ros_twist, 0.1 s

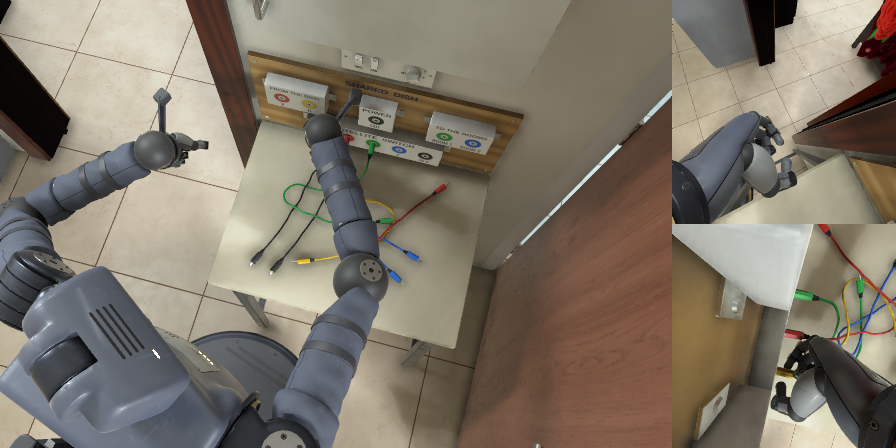R 658 118 88, 23 73 -65, 6 -67 -74, 11, tips 18 28 107, 18 64 108, 7 44 72, -10 41 63, -22 40 57. L 487 312 124, 57 -34 -75, 17 -84 51, 11, tips 17 -29 107, 17 -65 108, 7 -43 74, -10 -40 66, -21 -39 59. Base. Camera 150 -266 1368, 26 17 -95, 54 -84 0

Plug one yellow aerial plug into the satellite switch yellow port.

right_twist: {linear: {x: 0.000, y: 0.000, z: 0.000}, angular: {x: 0.00, y: 0.00, z: 0.00}}
right_gripper: {position: 0.013}
right_thumb: {thumb_x: 0.000, thumb_y: 0.000, thumb_z: 0.000}
right_index: {index_x: -0.012, index_y: 0.003, index_z: 0.000}
right_middle: {middle_x: 0.000, middle_y: 0.000, middle_z: 0.000}
right_ring: {ring_x: 0.000, ring_y: 0.000, ring_z: 0.011}
right_little: {little_x: 0.000, little_y: 0.000, little_z: 0.000}
left_twist: {linear: {x: 0.000, y: 0.000, z: 0.000}, angular: {x: 0.00, y: 0.00, z: 0.00}}
left_gripper: {position: 0.010}
left_thumb: {thumb_x: 0.000, thumb_y: 0.000, thumb_z: 0.000}
left_index: {index_x: 0.000, index_y: 0.000, index_z: 0.000}
left_middle: {middle_x: 0.000, middle_y: 0.000, middle_z: 0.000}
left_ring: {ring_x: 0.000, ring_y: 0.000, ring_z: 0.000}
left_little: {little_x: 0.000, little_y: 0.000, little_z: 0.000}
cmd_vel: {linear: {x: 0.000, y: 0.000}, angular: {z: 0.00}}
